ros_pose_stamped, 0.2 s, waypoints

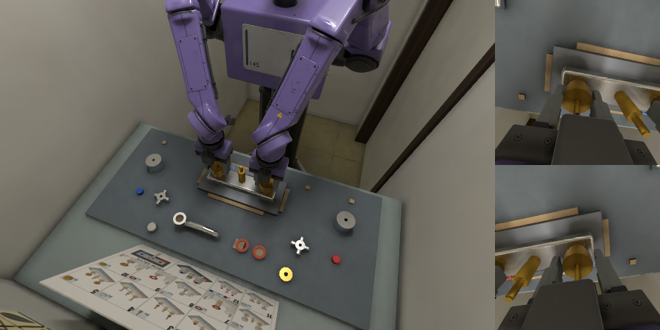R 445 -58 93, 0 0 -100, 2 -100 0, 52. L 441 103 92, 0 0 -100, 3 -100 0, 44. Base. Camera 798 199 744, -50 -22 -83, -38 92 -2
right_pose: {position: {x: 0.4452, y: -0.0575, z: 0.0927}, orientation: {x: -1.000, y: -0.008, z: -0.001, w: 0.001}}
right_gripper: {position: 0.0522}
left_pose: {position: {x: 0.4411, y: 0.1027, z: 0.0920}, orientation: {x: 1.000, y: 0.016, z: 0.002, w: 0.000}}
left_gripper: {position: 0.0442}
base: {forward: 0.0000, left: 0.0000, turn_left: 0.000}

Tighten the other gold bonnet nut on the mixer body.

right_pose: {position: {x: 0.4453, y: -0.0575, z: 0.0926}, orientation: {x: -0.955, y: -0.296, z: -0.001, w: 0.001}}
left_pose: {position: {x: 0.4411, y: 0.1029, z: 0.0920}, orientation: {x: 0.962, y: -0.273, z: 0.001, w: 0.001}}
left_gripper: {position: 0.0352}
